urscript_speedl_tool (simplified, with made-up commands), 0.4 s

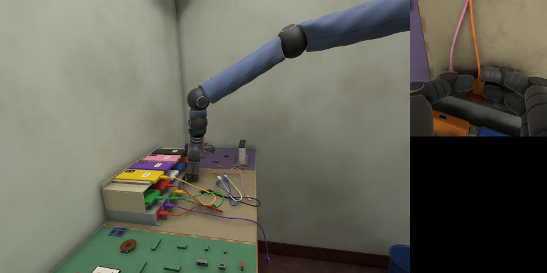R -70 385 878, -13 96 26, -16 24 -96, 7, tips 0 -16 158, 15 10 159, -15 16 159. Base. Camera 1200, -1 23 97, 100 5 0

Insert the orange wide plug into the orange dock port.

speedl(in_tool([0.015, 0.001, -0.001, 0.00, 0.00, 0.00]), a=5)
rq_move(255)
set_thumb([0.000, -0.014, 0.010])
set_index([0.000, 0.015, 0.009])
set_middle([0.000, 0.012, 0.007])
set_base([0.000, 0.000, 0.002])
